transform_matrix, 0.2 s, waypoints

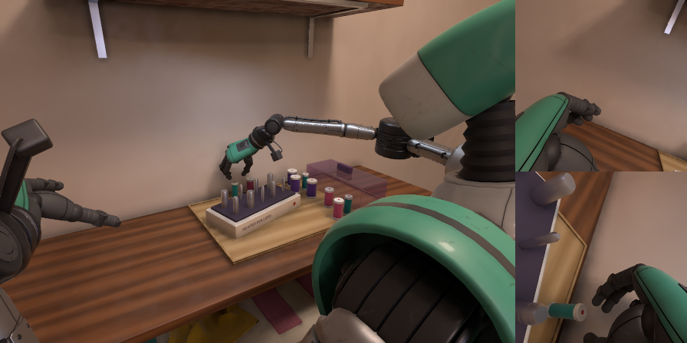R 758 -73 99, 46 -21 -86, 40 92 -1, 32, tips 15 23 124, 24 71 126, 6 70 125, -10 40 66, -21 39 59. L 450 409 260, 49 -73 -48, -87 -43 -24, 96, tips 15 12 123, 21 -106 124, 4 -106 125, -13 -107 122, -28 -104 102. Base. Camera -8 452 452, 73 -59 -35, -63 -78 -1
right matrix: -0.792 0.397 0.463 0.758 0.339 0.918 -0.207 -0.073 -0.507 -0.007 -0.862 0.099; gripper: 0.032; thumb: 0.015 0.023 0.124; index: 0.024 0.071 0.126; middle: 0.006 0.070 0.125; ring: -0.010 0.040 0.066; little: -0.021 0.039 0.059
left matrix: 0.037 -0.870 0.491 0.450 -0.536 -0.432 -0.725 0.409 0.843 -0.237 -0.483 0.260; gripper: 0.096; thumb: 0.015 0.012 0.123; index: 0.021 -0.106 0.124; middle: 0.004 -0.106 0.125; ring: -0.013 -0.107 0.122; little: -0.028 -0.104 0.102
base: 0.000 0.000 0.000

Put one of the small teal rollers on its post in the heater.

right matrix: -0.795 0.423 0.434 0.761 0.375 0.906 -0.196 -0.071 -0.476 0.007 -0.879 0.096; gripper: 0.033; index: 0.024 0.070 0.125; middle: 0.006 0.071 0.125
left matrix: 0.036 -0.871 0.491 0.450 -0.536 -0.431 -0.726 0.409 0.843 -0.237 -0.482 0.260
